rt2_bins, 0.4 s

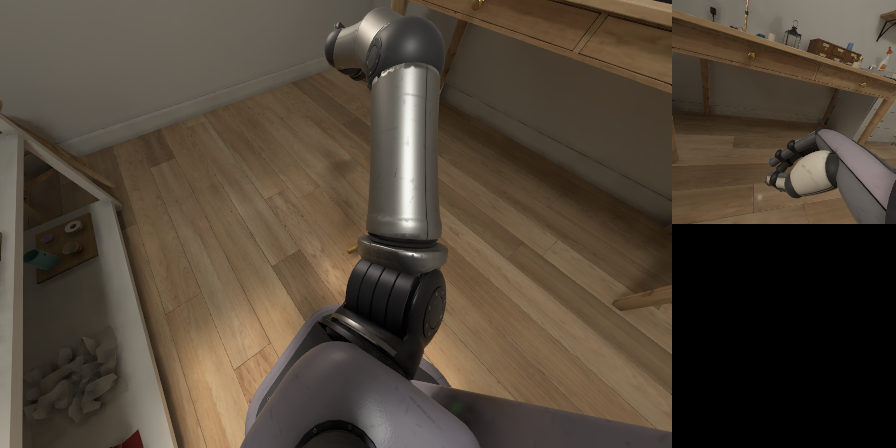R 391 -692 576, 28 -51 -82, -80 -59 9, 6, tips 13 30 105, 21 48 107, 6 49 106, -9 34 52. Base. Head -55 58. Camera 90 -58 916, 30 -43 -85, -82 -57 0

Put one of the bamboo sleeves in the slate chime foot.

0 126 141 72 132 161 174 124 128 123 127 127 135 127 127 133 127 128 128 129 128 128 128 128 128
